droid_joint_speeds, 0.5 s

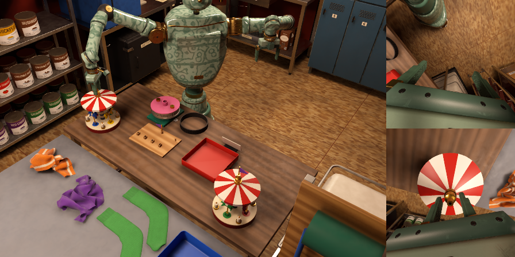R joints 1 123 -33 92 147 -69 110, 317 -614 233, 0 0 -100, 95 -32 0, 41. L joints 118 79 -88 125 160 -137 101, 327 357 342, 0 0 -100, 0 100 0, 110. Torso joints 399. Base. Camera 2010 -399 1352, -74 15 -65, 19 98 1

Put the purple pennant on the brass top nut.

[0.34, 0.10, 0.21, -0.19, 0.30, -0.80, 0.27, 0.99, 0.01, -0.01, 0.00, 0.00, 0.01, -0.01, 0.01, 0.00, -0.003, 0.000, 0.000, 0.000]
